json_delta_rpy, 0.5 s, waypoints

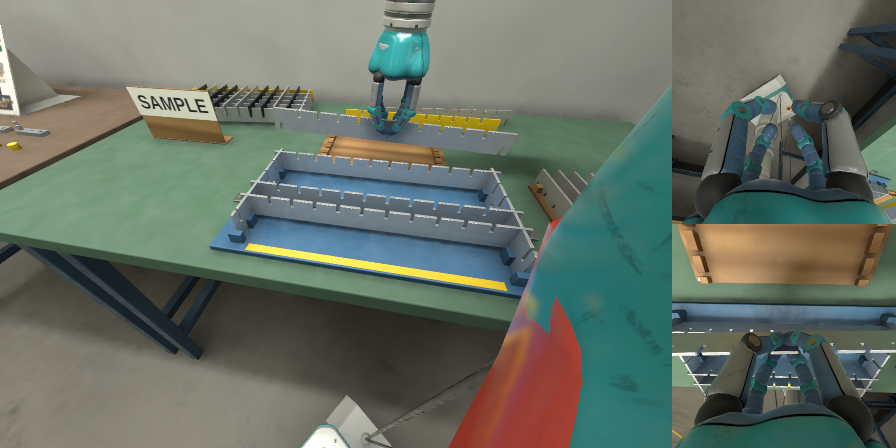R 363 -399 109, 3 0 -100, -99 16 -3, 2, tips 0 -7 123, 7 0 123, 0 9 123, -9 0 122. L 381 373 165, 0 0 -100, 97 24 0, 27, tips 0 20 123, 20 0 123, 0 -20 123, -20 0 123. Base. Head -44 44. Camera 135 -57 270, 52 -50 -69, -70 -72 0

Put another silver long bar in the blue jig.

{"right": {"position": {"x": -27.7, "y": 47.2, "z": -8.3}, "rotation": {"roll": 0.5, "pitch": -0.1, "yaw": -0.5}, "grip": 0.00, "thumb": {"thumb_x": 0.0, "thumb_y": 19.4, "thumb_z": -13.3}, "index": {"index_x": -26.0, "index_y": 0.0, "index_z": -20.0}, "middle": {"middle_x": 0.0, "middle_y": -27.0, "middle_z": -20.0}, "ring": {"ring_x": 26.2, "ring_y": 0.0, "ring_z": -19.8}}, "left": {"position": {"x": 0.0, "y": -0.1, "z": 0.0}, "rotation": {"roll": 0.0, "pitch": -0.1, "yaw": -0.5}, "grip": 0.21, "thumb": {"thumb_x": 0.0, "thumb_y": 0.1, "thumb_z": 0.0}, "index": {"index_x": 0.1, "index_y": 0.0, "index_z": 0.0}, "middle": {"middle_x": 0.0, "middle_y": 0.6, "middle_z": 0.3}, "ring": {"ring_x": -0.4, "ring_y": 0.0, "ring_z": 0.6}}, "base": {"forward": -0.4, "left": 0.0, "turn_left": 0.0}}
